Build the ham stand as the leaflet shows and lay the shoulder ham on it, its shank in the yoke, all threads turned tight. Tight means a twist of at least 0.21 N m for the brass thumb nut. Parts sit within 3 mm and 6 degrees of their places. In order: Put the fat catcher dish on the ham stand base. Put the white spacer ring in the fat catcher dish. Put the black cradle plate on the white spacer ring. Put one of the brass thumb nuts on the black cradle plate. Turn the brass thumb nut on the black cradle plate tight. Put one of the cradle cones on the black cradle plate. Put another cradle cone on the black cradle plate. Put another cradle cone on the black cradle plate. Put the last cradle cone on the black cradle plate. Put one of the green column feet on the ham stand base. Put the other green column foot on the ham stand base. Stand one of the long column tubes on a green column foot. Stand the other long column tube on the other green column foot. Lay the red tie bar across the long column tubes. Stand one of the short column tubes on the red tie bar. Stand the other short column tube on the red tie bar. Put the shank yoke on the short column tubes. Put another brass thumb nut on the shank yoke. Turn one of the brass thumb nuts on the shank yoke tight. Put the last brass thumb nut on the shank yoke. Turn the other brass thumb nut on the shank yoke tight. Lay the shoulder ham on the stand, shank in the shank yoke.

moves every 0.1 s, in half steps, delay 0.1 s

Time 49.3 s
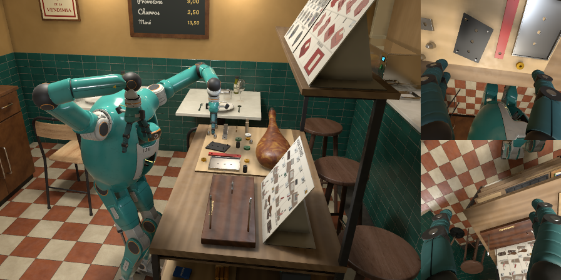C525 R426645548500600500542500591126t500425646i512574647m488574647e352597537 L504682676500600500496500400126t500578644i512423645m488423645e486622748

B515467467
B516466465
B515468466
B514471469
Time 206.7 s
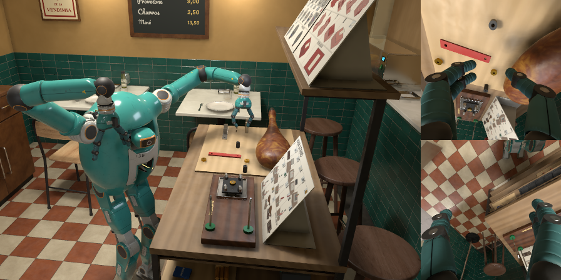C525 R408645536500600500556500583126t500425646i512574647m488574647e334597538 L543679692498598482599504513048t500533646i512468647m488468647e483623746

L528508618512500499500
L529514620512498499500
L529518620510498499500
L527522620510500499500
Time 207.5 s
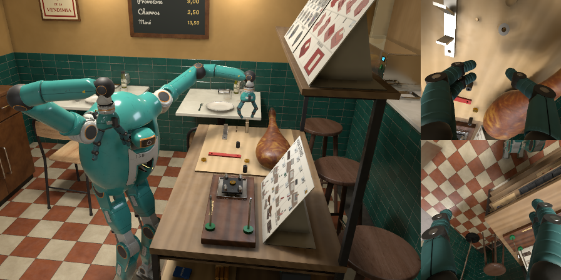C525 R408645536500600500556500583126t500425646i512574647m488574647e334597538 L554687742499600497599502515048t500533646i512468647m488468647e481624748

L511522553506500498500
L507512524
hold
hold
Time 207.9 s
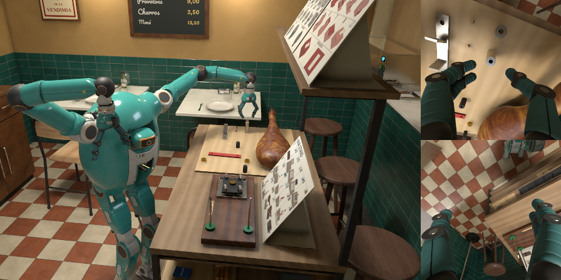C525 R408645536500600500556500583126t500425646i512574647m488574647e334597538 L557690752500600500599500515048t500533646i512468647m488468647e483626747

hold
L500518502t500495500i500505500m500505500
L502538502t500494500i500506500
L502550500t500494500m500505500
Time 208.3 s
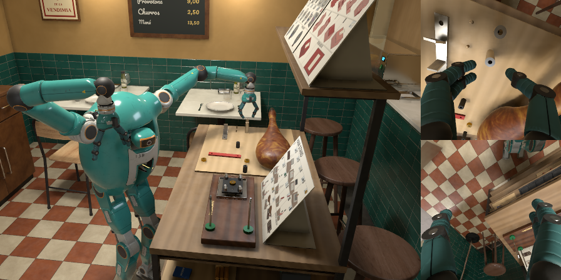C525 R408645536500600500556500583126t500425646i512574647m488574647e334597538 L557693752500600500599500515044t500531646i512470647m488470647e483626747

L502548500t500494500i500506500m500506500
L500538500t500497499i500503499m500502499
L500526500t500493498i500505499m500505499
L500512500t500499500i500501500m500502500
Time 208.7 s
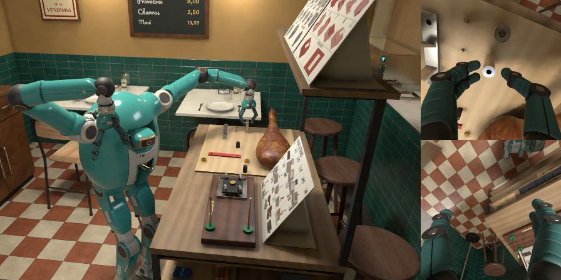C525 R408645536500600500556500583126t500425646i512574647m488574647e334597538 L557702753500600500599500515032t500525646i512476647m488475646e485629747

hold
hold
L500500500t500501500
Lt500495500i500505500m500504500
Lm500505500
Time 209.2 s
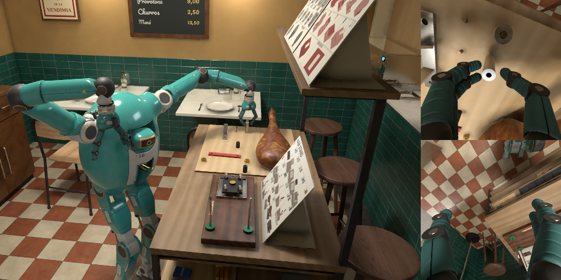C525 R408645536500600500556500583126t500425646i512574647m488574647e334597538 L557703752500600500599500515028t500523646i512478647m488478647e485629747

Lt500495500i500506500m500505500
Lt500495500i500506500m500505500
Lt500495500i500506500m500505500
Lt500495500i500506500m500505500
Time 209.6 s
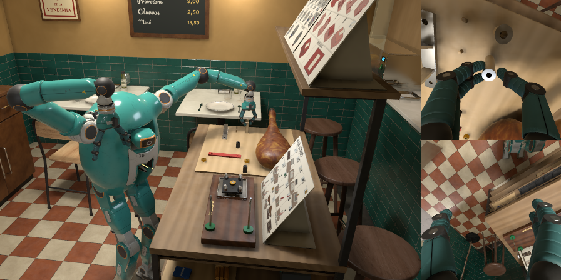C525 R408645536500600500556500583126t500425646i512574647m488574647e334597538 L557703752500600500599500515015t500516646i512485647m488483647e485629747

Lt500497500i500501500m500505500
Lt500497499i500503499m500502499
Lt500492496i500506497m500505497
Lt500489495i500509496m500507497
L500498500t500489495i500509496m500508497
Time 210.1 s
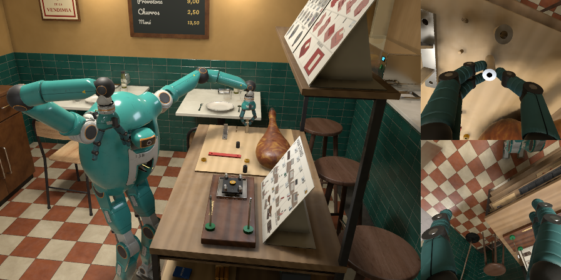C525 R408645536500600500556500583126t500425646i512574647m488574647e334597538 L557703752500600500599500515012t500515645i512486647m488485646e485629747

L500484500i500509497
L500466498
L498444494
L495432486
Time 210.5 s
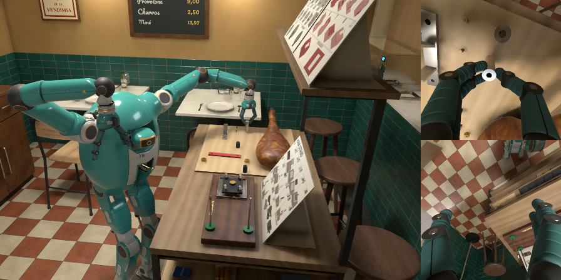C525 R408645536500600500556500583126t500425646i512574647m488574647e334597538 L557698752500600500599500515011t500514645i512486647m488486646e484627747

L487434453500498500500
L478442419
L471450402500498502500
L470454396500496502500
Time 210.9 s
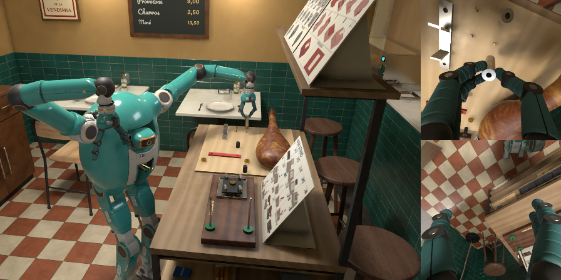C525 R408645536500600500556500583126t500425646i512574647m488574647e334597538 L554685740501600500599499516011t500514645i512486647m488486646e480621748

L470460394
L472466394500496500500
L472472398
L473478404498498502500
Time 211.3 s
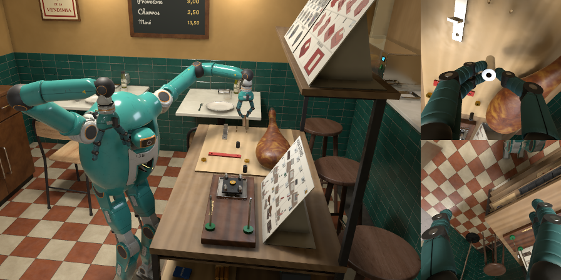C525 R408645536500600500556500583126t500425646i512574647m488574647e334597538 L548677717501600501598499519011t500514645i512486647m488486646e480621748

L480486427498498502500
L487494449
L491498473
hold
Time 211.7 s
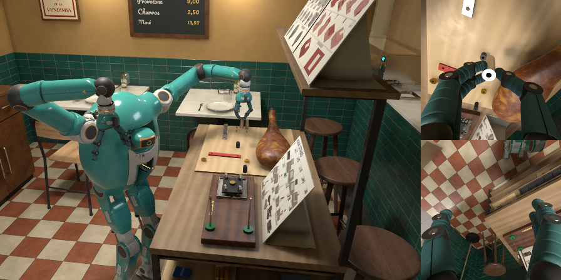C525 R408645536500600500556500583126t500425646i512574647m488574647e334597538 L544675703500600500598500520011t500514645i512486647m488486646e484623746

hold
hold
hold
B501499499
B503495492
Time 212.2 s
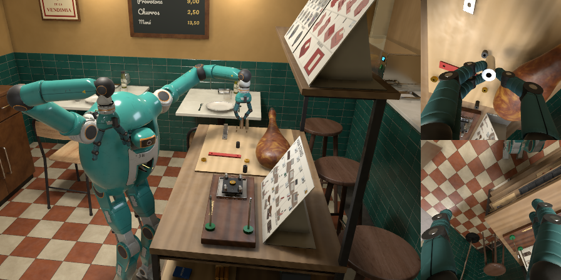C525 R408645536500600500556500583126t500425646i512574647m488574647e334597538 L544675703500600500598500520011t500514645i512486647m488486646e484623746

B508488478
B514480462
B519473451
Li500510496 B522469444
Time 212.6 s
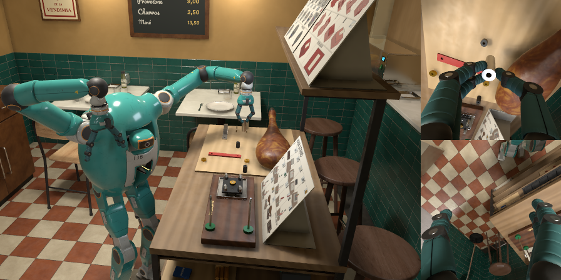C525 R399645529500600500563500578126t500425646i512574647m488574647e323597535 L548675684500600500599500512011t500514645i512486647m488486646e493623727

B522468442
B520470446
B517475454
B513482466
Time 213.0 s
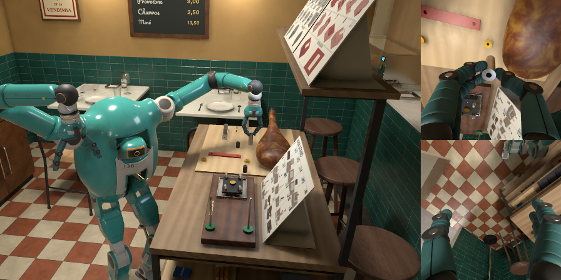C525 R379646512500600501575499566126t500425646i512574647m488574647e306597532 L551675640500600500600500495011t500514645i512486647m488486646e505623694

B507490481
B504496490
B509494483
B518488466
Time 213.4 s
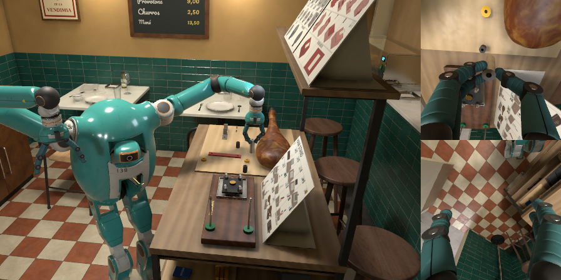C525 R372645508500600500579500562126t500425646i512574647m488574647e301597531 L551675626500600500599500489011t500514645i512486647m488486646e508623683

B526480449
B531475439
B533474436
B531476439
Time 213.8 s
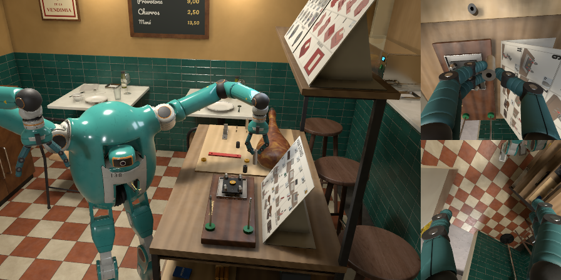C525 R355646497500600501587500549126t500425646i512574647m488574647e288597532 L551675586500600500597500474011t500514645i512486647m488486646e517623646

B526479448
B518485463
B509493482
hold
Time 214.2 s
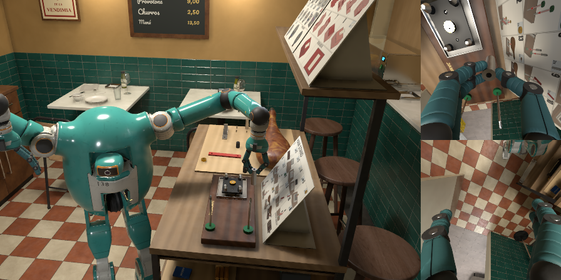C525 R339646489501600501593499537126t500425646i512574647m488574647e278597533 L544675550500600501592500461011t500514645i512486647m488486646e519623620

hold
hold
hold
hold
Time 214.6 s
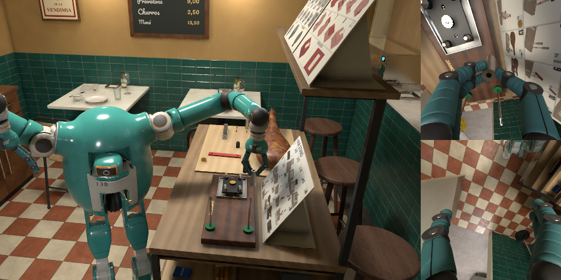C525 R339645491500600500593500537126t500425646i512574647m488574647e279597534 L545675552500600500592500461011t500514645i512486647m488486646e519623621

hold
hold
hold
hold
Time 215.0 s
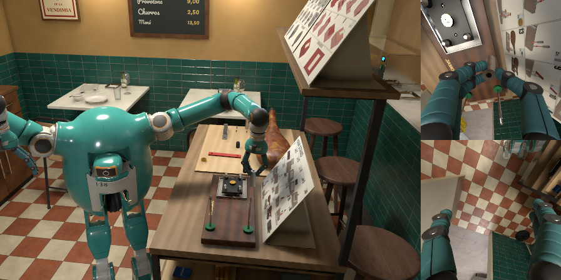C525 R339645491500600500593500537126t500425646i512574647m488574647e279597533 L545675552500600500592500461011t500514645i512486647m488486646e519623621

L495488480
L492474460
L487462437500498500500
L485452417
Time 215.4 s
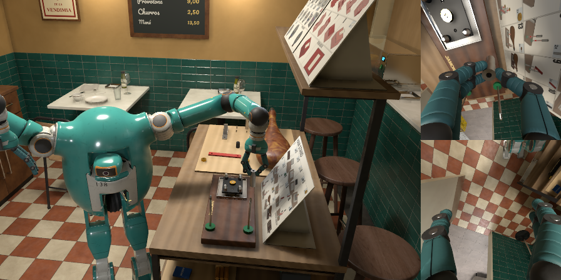C525 R339645490500600500593500537126t500425646i512574647m488574647e279597533 L544671546500600500592500461011t500514645i512486647m488486646e522628613

L481446405500498500500
L481444401502498500500e498506384
L480444399e484478385
L480448399500498498500e472462394
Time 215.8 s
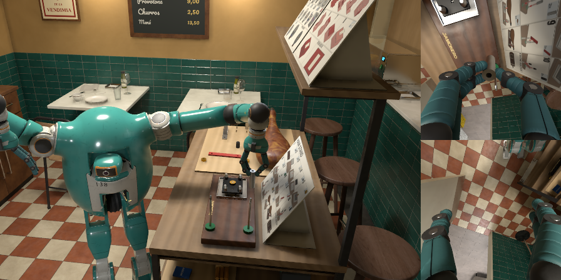C525 R339645490500600500593500537126t500425646i512574647m488574647e279597534 L540660525499600500593501463011t500514645i512486647m488486646e523629588

L479472403500496498500e467464404
L483490409e464468418
L488514429500498498500e473490438
L492516456498498498500e486500465
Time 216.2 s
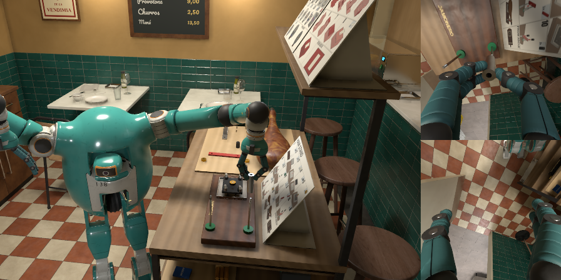C525 R339646490500600500593500537126t500425646i512574647m488574647e279597533 L537656505499600501594501465011t500514645i512486647m488486646e516624570

L497512480e495502486
hold
L500500500
hold
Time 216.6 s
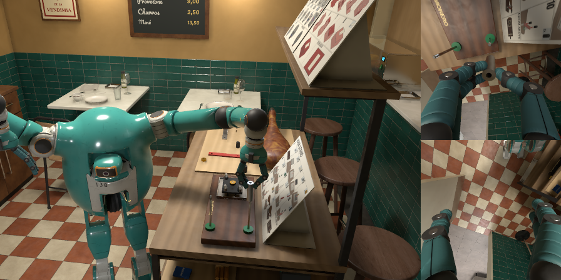C525 R339645490500600500593500537126t500425646i512574647m488574647e278597533 L536658501500600500594500466011t500514645i512486647m488486646e515624568

L500500502
L505502516500500502500
L510506531500500504500
L512506535500500504500
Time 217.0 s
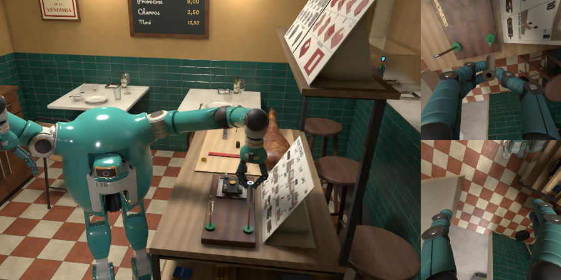C525 R339646490500600500593500537126t500425646i512574647m488574647e278597533 L537659503499600500594501466011t500514645i512486647m488486646e517625571

L510506531500500504500
L507506518
L502508506
L500510500
